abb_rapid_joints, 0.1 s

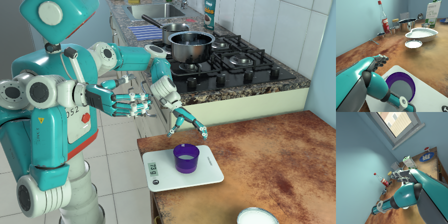R joints 54 22 -5 142 32 -92 120, 356 -90 383, 55 83 7, 83 -54 -12, 63, tips 10 -8 81, 14 69 82, 3 70 83, -8 70 80, -19 69 68. L joints 40 74 -52 134 31 -49 106, 345 140 122, 23 -60 -77, -93 -36 0, 63, tips 10 20 74, 14 -81 75, 2 -82 76, -9 -81 73, -18 -77 61. Torso joints 343. Camera 636 -474 616, -43 74 -51, 87 49 -1
T_ROB_R: MoveAbsJ [54.0,21.9,-5.3,142.3,31.6,-91.6,120.0], vmax, fine, tool0;
T_ROB_R: g_MoveTo 63.4;
T_ROB_R: Set_thumb [9.8,-7.6,81.3];
T_ROB_R: Set_index [13.9,69.4,82.1];
T_ROB_R: Set_middle [2.6,69.8,82.7];
T_ROB_R: Set_ring [-8.3,70.1,80.3];
T_ROB_R: Set_little [-18.6,68.6,67.6];
T_ROB_L: MoveAbsJ [39.7,73.9,-51.6,134.3,30.6,-49.1,106.2], vmax, fine, tool0;
T_ROB_L: g_MoveTo 63.4;
T_ROB_L: Set_thumb [9.8,19.6,74.5];
T_ROB_L: Set_index [14.1,-80.8,75.0];
T_ROB_L: Set_middle [2.4,-81.8,75.7];
T_ROB_L: Set_ring [-8.6,-81.4,73.3];
T_ROB_L: Set_little [-18.5,-77.0,61.2];
Set_torso [342.8];

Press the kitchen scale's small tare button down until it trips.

T_ROB_R: MoveAbsJ [52.0,19.4,-4.3,142.0,30.1,-91.7,117.3], vmax, fine, tool0;
T_ROB_L: MoveAbsJ [35.2,72.1,-47.6,133.0,30.8,-49.4,104.0], vmax, fine, tool0;
T_ROB_L: Set_thumb [9.2,19.6,74.5];
T_ROB_L: Set_index [14.1,-80.3,74.6];
T_ROB_L: Set_middle [2.5,-82.4,75.3];
T_ROB_L: Set_ring [-8.6,-82.0,73.0];
T_ROB_L: Set_little [-19.4,-78.6,59.5];
Set_torso [367.8];
